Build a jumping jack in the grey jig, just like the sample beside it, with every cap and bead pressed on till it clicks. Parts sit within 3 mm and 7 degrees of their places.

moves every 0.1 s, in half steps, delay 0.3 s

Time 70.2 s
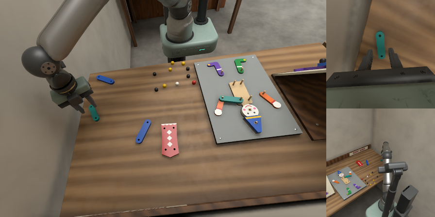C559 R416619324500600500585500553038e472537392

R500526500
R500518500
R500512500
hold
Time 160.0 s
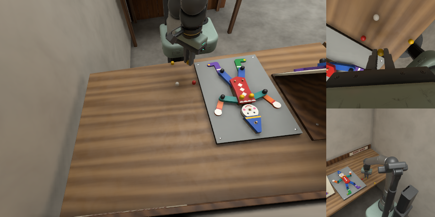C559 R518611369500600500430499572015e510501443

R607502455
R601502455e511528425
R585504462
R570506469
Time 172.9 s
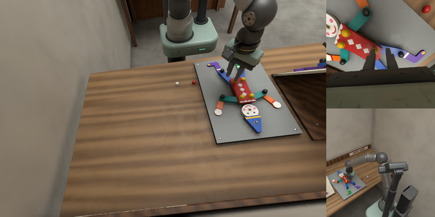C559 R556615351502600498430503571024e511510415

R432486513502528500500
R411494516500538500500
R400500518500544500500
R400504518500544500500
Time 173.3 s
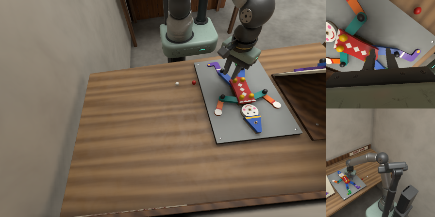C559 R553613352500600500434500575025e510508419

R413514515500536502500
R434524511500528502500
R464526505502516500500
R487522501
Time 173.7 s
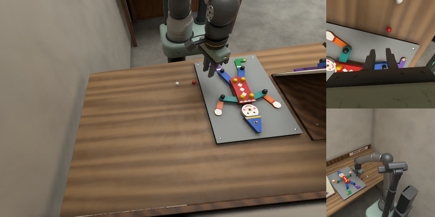C559 R530612356501600500463500593025e507505429

R498514502
hold
hold
hold
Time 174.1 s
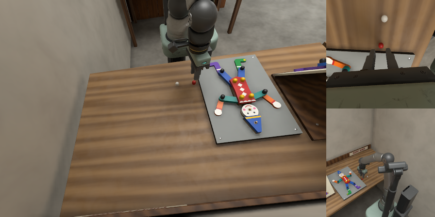C559 R521617357500600500475500597025e505505428

R502508498500500500507
R502518498
R500530500
R500536502
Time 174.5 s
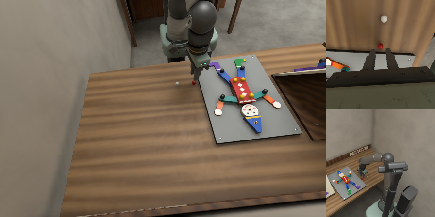C559 R521618357500600500475500597025e505505428

R502534500
R502526500
R500518500
R500510500
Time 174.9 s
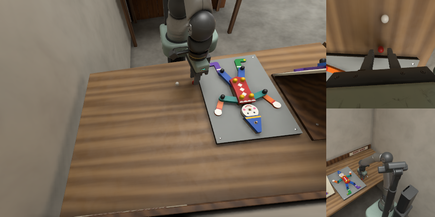C559 R521625357500600501475500597032e504506424

R500506500
hold
hold
hold
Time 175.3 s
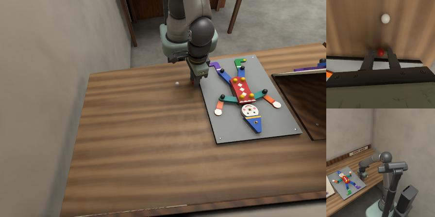C559 R521628357500600500475500597032e504507421

R500500500500502500468
hold
hold
hold
R500492500
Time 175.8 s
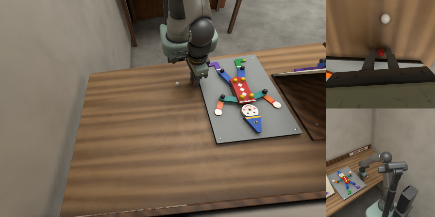C559 R521628357500600500476500597015e504508421

R500480500
R505458495
R513434486
R532426472
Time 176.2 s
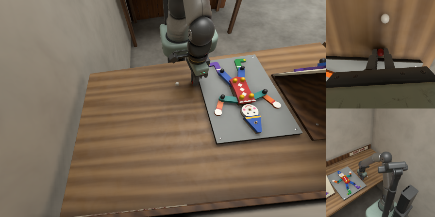C559 R521628357500600500476500597015e504507421

R557432451
R575450432
R586472422
R590488419
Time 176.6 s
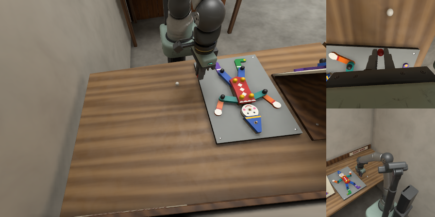C559 R525615354500600500476500597015e506505426

R590498419
R588506420
R583514425
R570522437
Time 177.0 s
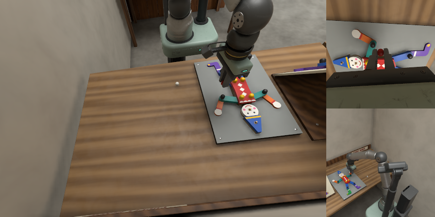C559 R546607335500600501476499597015e509511412

R550532453
R530534472
R513528488
R502518498
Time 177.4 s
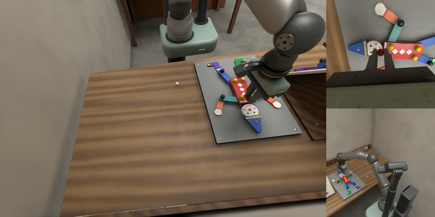C559 R563611320500600501476499597015e517523395

hold
hold
hold
R500506500
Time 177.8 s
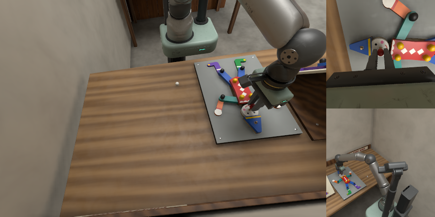C559 R566616318500600500476500597015e520528390

R500514500
R500520500
R500518500
R500510500
R500504500
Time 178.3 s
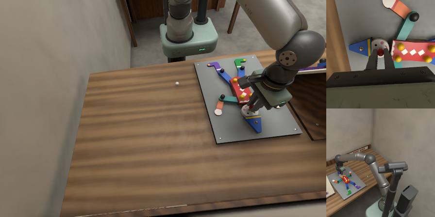C559 R566617318500600500476500597015e520528390

hold
hold
R500500500500500500510
hold
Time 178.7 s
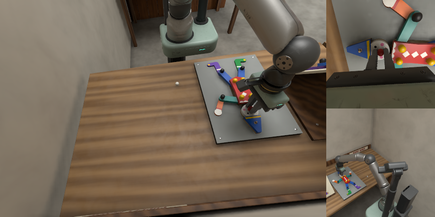C559 R566620318500600500476500597015e520529389

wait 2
R500494500
R500480498
R502476490
R504486478
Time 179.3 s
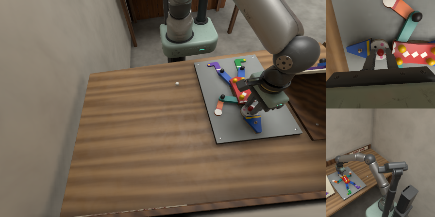C559 R566620318500600500476500597025e520529389

R505500476
R503510486
R501514496
R500520500
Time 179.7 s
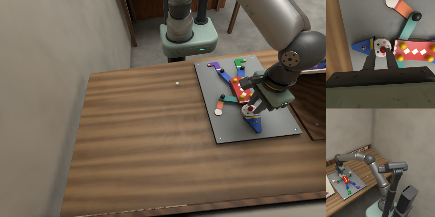C559 R566616315500600500476500597025e521530389

R500526500
R500532500
R500534500
hold
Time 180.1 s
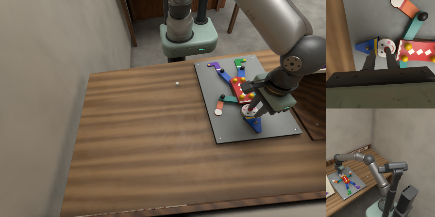C559 R567617314500600500476500597025e521531387

hold
R500514500
R498496502
R486478507
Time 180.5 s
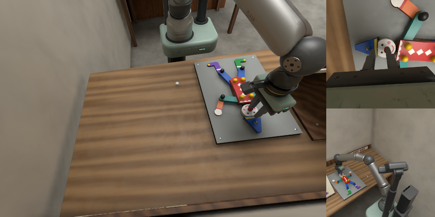C559 R567617314500600501476499597025e522532387

R472464519
R445468538
R424480554
R410488561
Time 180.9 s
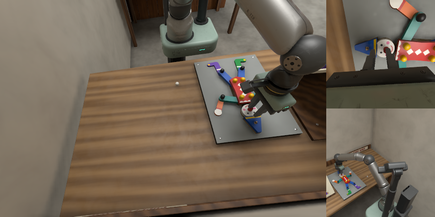C559 R565615314500600501476499597025e521530388

R407496565
R403498566
R403498566
R405500566
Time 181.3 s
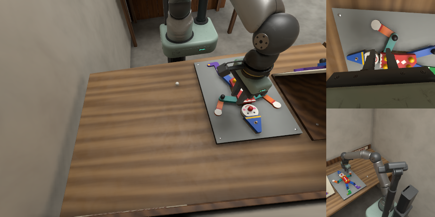C559 R550610325500600500476500597025e512519400

R405502564
R405504564
R407510563
R421518555
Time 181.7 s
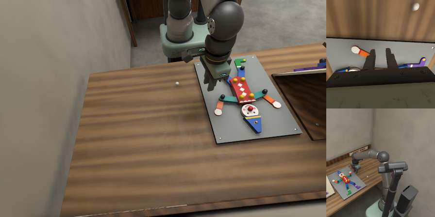C559 R531610338500600500476500597025e504509417

R436526542
R462528525
R485526511
R498516502
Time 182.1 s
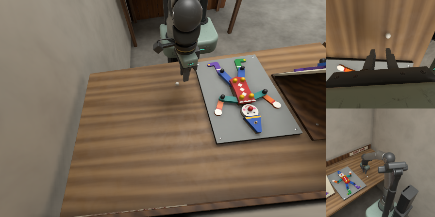C559 R508613353500600500476500597025e502505429

R500504500
hold
hold
R500508498500500500507
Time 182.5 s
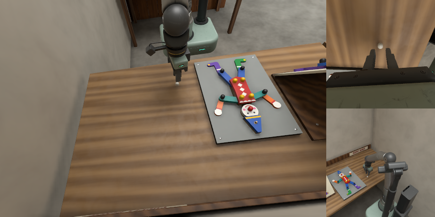C559 R503618357500600500476500597025e501505429

R500518500
R500530500
R502536500
R502534500
R500526500
